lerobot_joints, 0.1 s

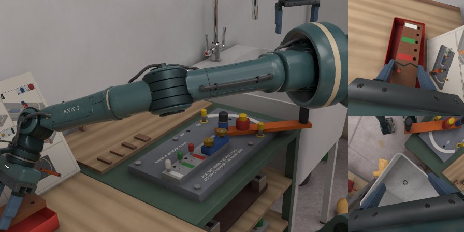R joints 116 9 -95 71 114 -97 63, 481 2 264, 0 0 -100, 0 100 0, 110. L joints 76 99 -105 43 74 -59 -100, 79 905 49, -33 52 -79, 84 55 1, 58. Torso joints 366. Base. Camera -681 700 581, 88 -21 -42, -26 -97 -5
{"right_j1.pos": 115.5, "right_j2.pos": 8.5, "right_j3.pos": -95.0, "right_j4.pos": 71.3, "right_j5.pos": 114.3, "right_j6.pos": -96.9, "right_j7.pos": 63.1, "right_grip.pos": 100, "left_j1.pos": 75.7, "left_j2.pos": 98.9, "left_j3.pos": -105.1, "left_j4.pos": 43.0, "left_j5.pos": 74.3, "left_j6.pos": -59.5, "left_j7.pos": -99.9, "left_grip.pos": 53, "t1.pos": 365.8, "forward.pos": 0.0, "left.pos": 0.0, "turn_left.pos": 0.0}

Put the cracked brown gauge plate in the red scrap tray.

{"right_j1.pos": 115.5, "right_j2.pos": 8.7, "right_j3.pos": -95.0, "right_j4.pos": 71.4, "right_j5.pos": 114.3, "right_j6.pos": -96.9, "right_j7.pos": 63.1, "right_grip.pos": 100, "left_j1.pos": 75.6, "left_j2.pos": 98.2, "left_j3.pos": -105.2, "left_j4.pos": 41.6, "left_j5.pos": 74.4, "left_j6.pos": -59.1, "left_j7.pos": -100.1, "left_grip.pos": 43, "t1.pos": 366.0, "forward.pos": 0.0, "left.pos": 0.0, "turn_left.pos": 0.0}
